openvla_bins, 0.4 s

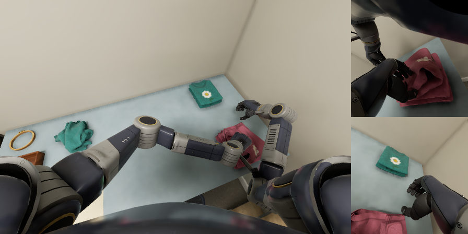R 367 -18 732, -11 46 88, -9 -89 45, 40, tips 15 19 124, 21 75 125, 4 74 125, -13 75 122, -28 76 110. L 317 153 648, 16 41 90, -77 63 -15, 40, tips 15 -19 124, 21 -74 126, 4 -74 125, -12 -75 122, -28 -77 109. Base. Head 0 58. Camera 730, 0 -53 -85

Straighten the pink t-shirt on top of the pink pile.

128 128 128 128 128 128 107 128 128 128 128 128 128 128 128 128 128 128 128 128 128 128 128 137 146 128 128 128 107 128 128 128 128 128 128 128 128 128 128 128 128 128 128 128 128 128 128 128 128
